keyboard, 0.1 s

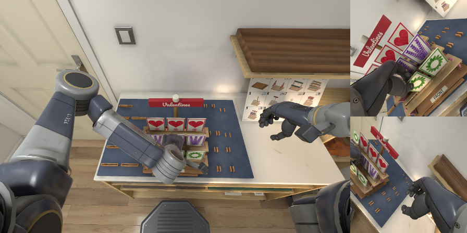R 291 402 235, 0 100 -1, -29 1 96, 32, tips 15 23 124, 21 70 126, 4 70 125, -12 71 122, -27 73 109. L -7 587 240, -15 99 7, -22 3 -97, 0, tips 16 -39 124, 24 -54 125, 8 -50 125, -10 -43 56, -22 -42 50. Base. Head 0 54. Camera 766, 0 81 58, 100 0 0

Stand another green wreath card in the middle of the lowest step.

L> thumb 0 6 1 index 0 -3 0 middle 2 -4 1
